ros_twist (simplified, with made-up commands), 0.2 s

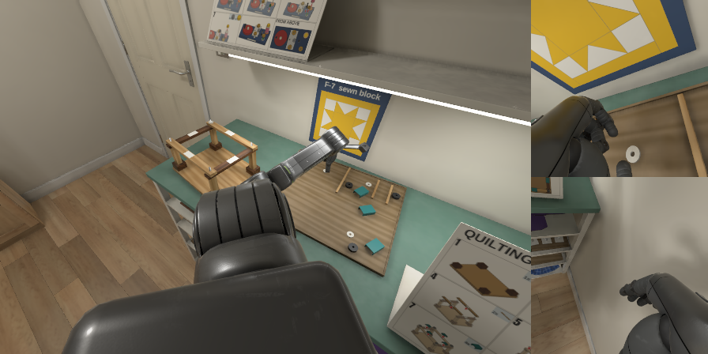R 277 -376 204, -25 4 -97, 95 -16 -26, 96, tips 15 -12 123, 21 106 124, 4 106 125, -13 107 122, -28 104 102. L 381 693 37, 0 1 -100, -37 -93 -1, 19, tips 17 -23 106, 17 -70 107, 6 -44 74, -10 -40 66, -21 -39 59. Base. Head 79 44. Camera 7 81 621, 14 71 -69, 98 -19 0

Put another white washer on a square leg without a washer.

right_twist: {linear: {x: 0.000, y: 0.000, z: 0.000}, angular: {x: 0.00, y: 0.00, z: 0.00}}
right_gripper: {position: 0.096}
right_thumb: {thumb_x: 0.000, thumb_y: 0.000, thumb_z: 0.000}
right_index: {index_x: 0.000, index_y: 0.000, index_z: 0.000}
right_middle: {middle_x: 0.000, middle_y: 0.000, middle_z: 0.000}
right_ring: {ring_x: 0.000, ring_y: 0.000, ring_z: 0.000}
right_little: {little_x: 0.000, little_y: 0.000, little_z: 0.000}
left_twist: {linear: {x: -0.002, y: 0.006, z: -0.003}, angular: {x: 0.00, y: 0.00, z: 0.00}}
left_gripper: {position: 0.019}
left_thumb: {thumb_x: 0.000, thumb_y: 0.000, thumb_z: 0.000}
left_index: {index_x: 0.000, index_y: 0.000, index_z: 0.000}
left_middle: {middle_x: 0.000, middle_y: 0.000, middle_z: 0.000}
left_ring: {ring_x: 0.000, ring_y: 0.000, ring_z: 0.000}
left_little: {little_x: 0.000, little_y: 0.000, little_z: 0.000}
cmd_vel: {linear: {x: 0.000, y: 0.000}, angular: {z: 0.00}}
head: {pan: 0.00, tilt: 0.00}
